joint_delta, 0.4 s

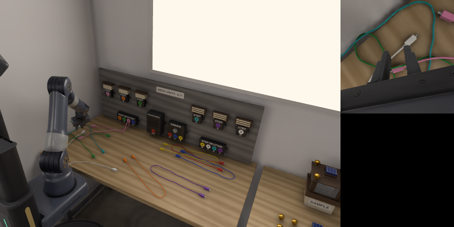R joints -25 36 96 37 32 -71, 482 275 70, 19 43 -88, 92 -39 0, 27. Torso joints 425. Base. Camera -563 -925 1037, 78 38 -49, 46 -89 4

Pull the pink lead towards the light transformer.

R539542430507659238503
